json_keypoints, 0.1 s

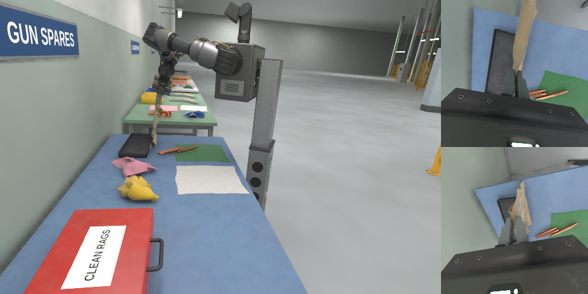R 609 -118 1078, 17 23 -96, -87 -43 -26, 8. L 546 8 1051, 28 0 -96, -86 -43 -25, 4. Base. Camera -291 1475 1351, 26 -91 -32, -95 -30 7
{"right": {"points": [588.8, -145.5, 1192.8, 621.4, -112.4, 1081.3, 597.3, -124.4, 1074.2]}, "left": {"points": [512.6, 7.4, 1165.7, 536.0, 2.3, 1047.5, 557.0, 12.8, 1053.7]}, "base": [0.0, 0.0, 0.000]}

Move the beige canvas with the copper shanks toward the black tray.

{"right": {"points": [573.9, -153.1, 1169.2, 603.3, -121.2, 1056.6, 580.4, -132.5, 1050.4]}, "left": {"points": [497.4, 0.0, 1142.5, 517.0, -7.0, 1023.6, 539.2, 4.1, 1029.3]}}
